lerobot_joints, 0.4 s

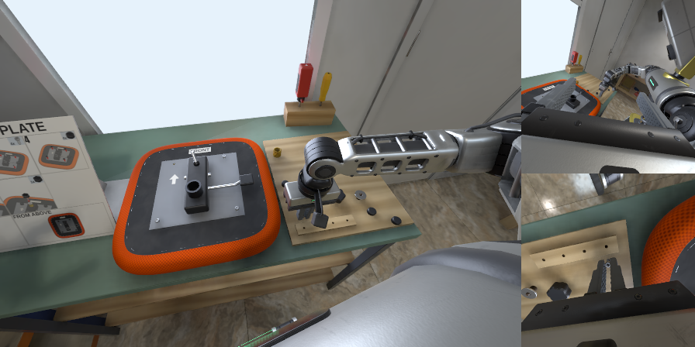R joints 52 62 -80 127 61 -81 76, 310 -224 44, 1 0 -100, 18 98 0, 9. L joints 2 44 48 122 -41 92 -23, 276 280 416, 21 -98 -7, -96 -22 17, 110. Torso joints 465. Base. Head -21 50. Camera 112 -28 513, 60 -23 -77, -36 -93 0
{"right_j1.pos": 52.1, "right_j2.pos": 61.9, "right_j3.pos": -80.4, "right_j4.pos": 127.1, "right_j5.pos": 61.0, "right_j6.pos": -81.5, "right_j7.pos": 76.2, "right_grip.pos": 8, "left_j1.pos": 1.9, "left_j2.pos": 44.4, "left_j3.pos": 48.0, "left_j4.pos": 121.8, "left_j5.pos": -40.9, "left_j6.pos": 91.6, "left_j7.pos": -23.2, "left_grip.pos": 100, "t1.pos": 464.6, "forward.pos": 0.0, "left.pos": 0.0, "turn_left.pos": 0.0, "pan.pos": -21.2, "tilt.pos": 50.0}

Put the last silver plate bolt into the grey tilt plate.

{"right_j1.pos": 58.1, "right_j2.pos": 63.7, "right_j3.pos": -78.7, "right_j4.pos": 131.2, "right_j5.pos": 67.7, "right_j6.pos": -85.9, "right_j7.pos": 77.3, "right_grip.pos": 0, "left_j1.pos": 1.9, "left_j2.pos": 44.4, "left_j3.pos": 48.0, "left_j4.pos": 121.8, "left_j5.pos": -40.9, "left_j6.pos": 91.6, "left_j7.pos": -23.1, "left_grip.pos": 100, "t1.pos": 464.5, "forward.pos": 0.0, "left.pos": 0.0, "turn_left.pos": 0.0, "pan.pos": -21.2, "tilt.pos": 50.0}
